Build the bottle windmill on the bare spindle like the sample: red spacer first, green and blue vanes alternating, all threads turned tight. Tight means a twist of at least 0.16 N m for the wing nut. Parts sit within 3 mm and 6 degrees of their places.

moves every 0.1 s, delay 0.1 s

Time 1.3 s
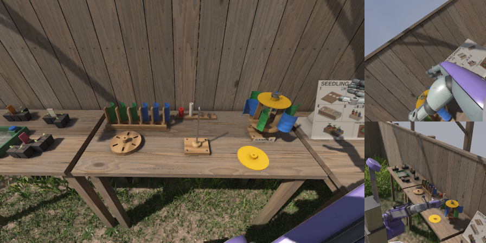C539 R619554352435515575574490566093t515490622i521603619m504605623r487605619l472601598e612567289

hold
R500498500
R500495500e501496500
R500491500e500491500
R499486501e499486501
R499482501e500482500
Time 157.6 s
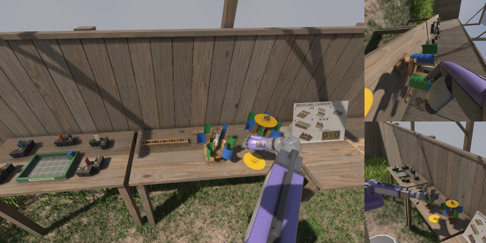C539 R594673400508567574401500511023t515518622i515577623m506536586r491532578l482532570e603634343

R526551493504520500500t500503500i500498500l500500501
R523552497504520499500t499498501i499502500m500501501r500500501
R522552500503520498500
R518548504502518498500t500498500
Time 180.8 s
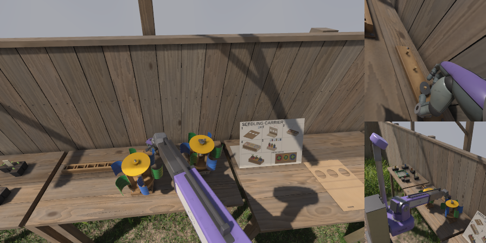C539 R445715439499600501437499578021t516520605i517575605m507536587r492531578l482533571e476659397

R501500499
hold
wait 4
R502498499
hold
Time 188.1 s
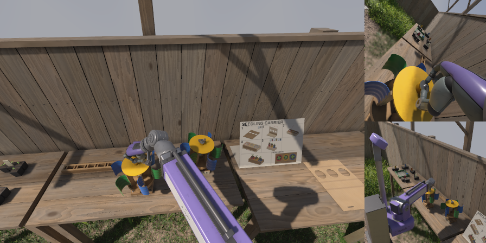C539 R440661377490599514402488517005t518529604i518566605m507533573r492529566l483531558e486616347

hold
R501499500
hold
hold
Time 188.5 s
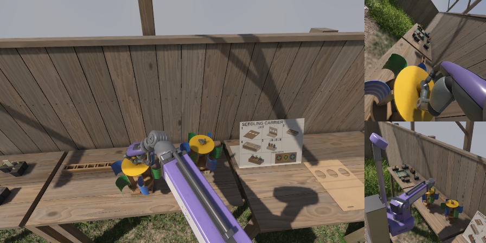C539 R440661377490599514402488517005t518530603i518566605m507533573r492529566l483531558e486616347

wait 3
Rt500501500i500497499r500500499
Rt500500499i500501500r500500499
Rt500499500r499500500
Rr499500500
Rt500498500i500502500r500500499
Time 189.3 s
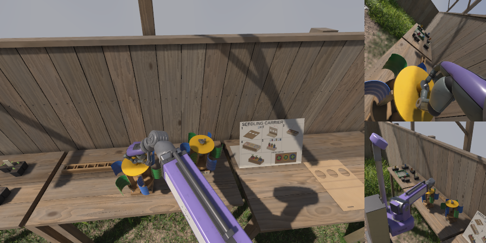C539 R440661377490599514402488517005t518530603i518567605m507533573r492529566l483531558e486616347

Rt500498500r500500499
Rt499494501i499505500m500500501r501500500l500500501
Rt499493502i499507500m500501507r500500503l500500506
Rm500502510r499501506l500500505
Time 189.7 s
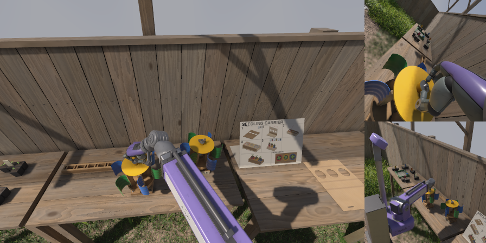C539 R440661377490599514402488517009t518527603i518569605m507533573r492529566l483530558e486616347

Rm500503510r499501506l500500506
Rm499503507r499502505l500502507
Rm499502505r500501503
R501494499r500501503l500502505
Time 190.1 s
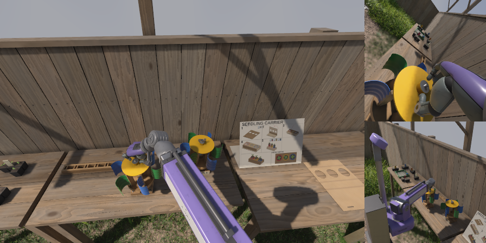C539 R440661377490599514402488517019t517521605i517575605m506536584r491531574l482531566e486616347

R501485499r500500502
R502475500r500500502
R502468500r500500502
R501469500l501500501
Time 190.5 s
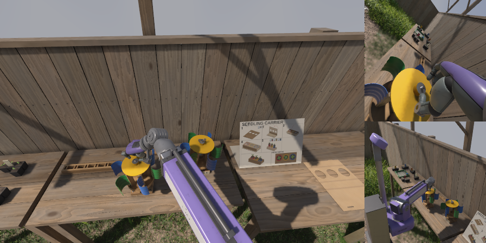C539 R441654377490599514402488517020t517521605i517575605m506536586r492531577l482532570e486609347

R501474500
R501483500
hold
hold
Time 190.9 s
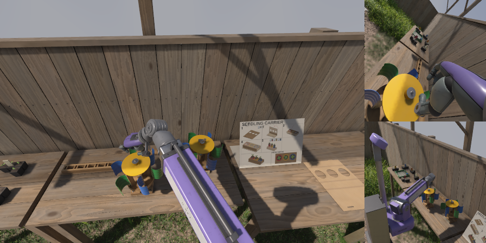C539 R440646377491599514402488517020t517521605i517575605m506536586r492531578l482532570e486604348

hold
hold
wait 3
B499503500
B497512500
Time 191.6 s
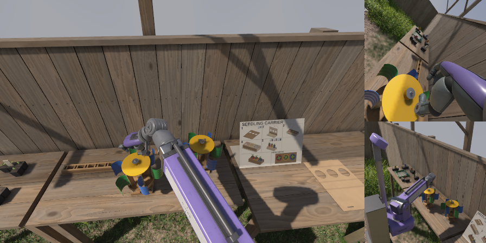C539 R440645377490599514402488517020t517521605i517575605m506536586r492531578l482532570e485604347

B494524500
B490535500
B488543500
B486548500
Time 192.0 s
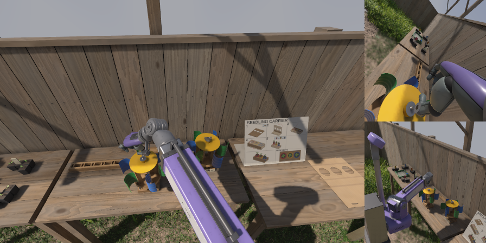C539 R440645369490599514402488515020t517521605i517575605m506536586r492531578l482532570e488603341

R501500500 B485552500
B486550500
B488546500
B489539500
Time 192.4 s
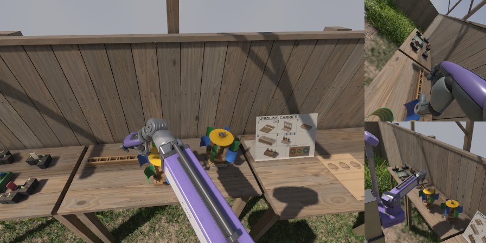C539 R441645371490599514402488515020t517521605i517575605m506536586r492531578l482532570e489603343

B492530499
B495518499
hold
hold
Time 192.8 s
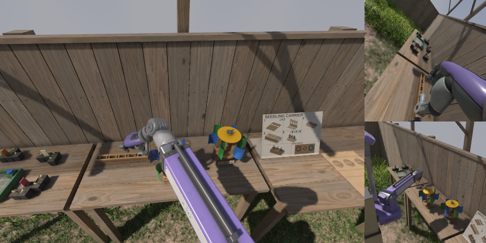C539 R446647369490599514402488515020t517521605i517575605m506536586r492531578l482532570e492605341

hold
hold
hold
hold
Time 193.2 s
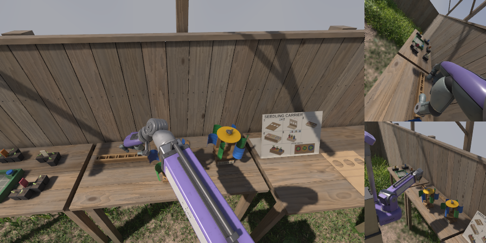C539 R443645371490599514402488516020t517521605i517575605m506536586r492531578l482532570e489603342

hold
Ri499500501
Rt500497504i498505506
Rt502488512i498515513
Rt501478516i498523513
Rt497475512i500522507
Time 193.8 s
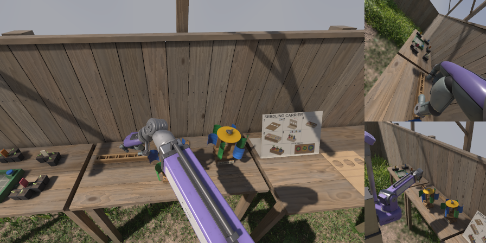C539 R443645371490599514402488516026t517518610i515581612m506536586r492531578l482532570e489603342

Rt497480506
Ri501506499
Rt500495500
hold
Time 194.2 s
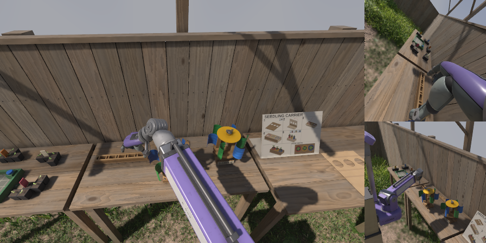C539 R443645371490599514402488516062t515492622i515602619m506536586r492531578l482532570e489603342

R502500502t500502500i500498501
R506502510499499497500t500506500i500495502
R511505521498497495500t500509500i500492502
R516506533496496493500t500511500i500490503
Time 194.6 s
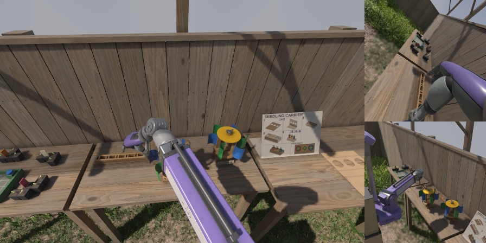C539 R444645373492599513402490515061t515493622i515601619m506536586r492531578l482532570e489603344

R519507541496496491500t500511500i500490502
R521507546496497491500t500511500
R523509547497499491500t499510500i499493501
R525510546498500492500t499509500i499492501
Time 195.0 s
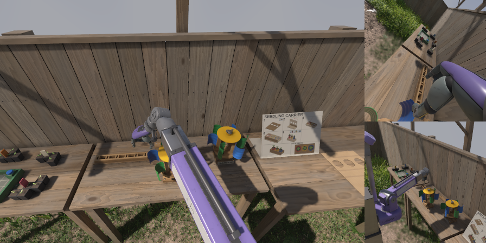C539 R451648388502600508401501510043t516505622i515590622m506536586r492531578l482532570e489602362

R525512544498501493500i500490501
R526515543498502495500t500505500i500489501
R527517542499503496500t500504500i500488500
R528519540500504497500t500504500i500491500
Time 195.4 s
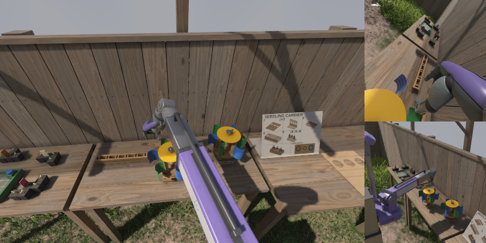C539 R461654406511599504401511511029t515514622i515580623m506536586r492531578l482532570e492604381

R528521538500505497500t500505500
R528523537500507498500t500507500i500497500
R529525536500507499500t501507500
R530526535501508501500t500501499i500494499m500500499r500500498
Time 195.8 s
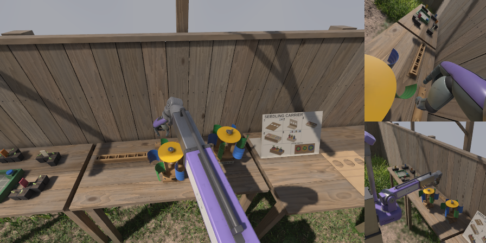C539 R472663422515599502403515518019t515520622i515571623m506536586r492531578l482532570e499611396

R529528533501509502500t500499500i500499500m501500500r500500499
R529530531501510502500t500502500
R529532529501511502500m500500501
R529533527502512503500
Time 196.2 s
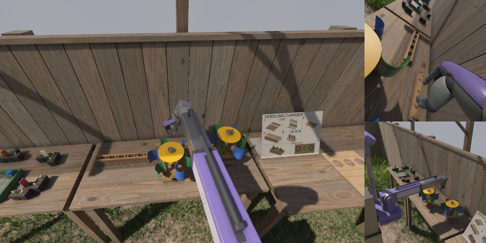C539 R485676437513599500406512531014t515523622i515569623m507536586r492532578l482532570e512624408

R528535526502512504500
R528537524501512505500
R526538521501513506500
R523540517501514506500
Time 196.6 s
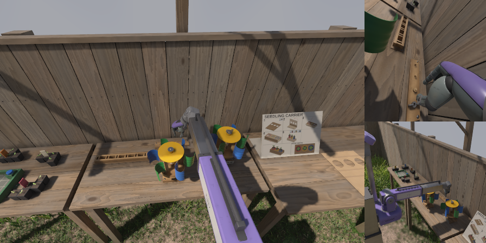C539 R494689447508600499411508545012t515525622i515569623m506536587r492532578l482532570e520635413

R517538512502512505500
R510532506502508503500
R505524501501504502500
R502516499
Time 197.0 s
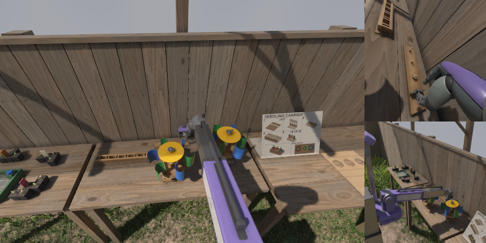C539 R501705452501600500419501559012t515525622i515569623m506536587r492532578l482532570e527650415

R501512499
R500507500
R500504499
hold
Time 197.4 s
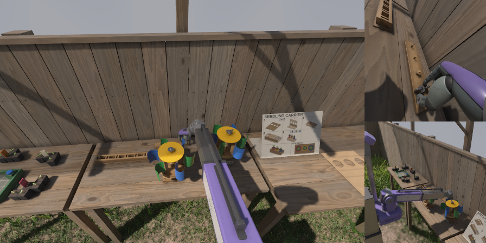C539 R501711453500600500420500560012t515525622i515569623m506536587r492532578l482532570e528655414

hold
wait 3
Rt500503500i500495500
Rt500505500i500493499
hold
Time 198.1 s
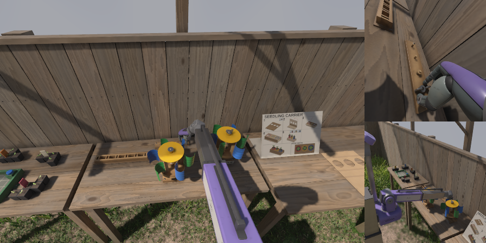C539 R501711453500600500420500559010t515526622i515567623m506536587r492532578l482532570e528655414

Rt500505500i500496500
Rt500505500i500499500
Rt500505500
Rt500506500i500498500
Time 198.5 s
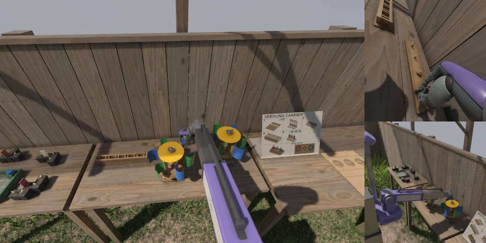C539 R501711453500600500420500560004t515531623i516563622m506536587r492532578l482532570e528655415

Rt500506499i501495499
Rt500503499i500498500
Rt501508497i501493499m500499498r500499498l500500499
Rt501512495i501489497m500498496r500499496l501499496
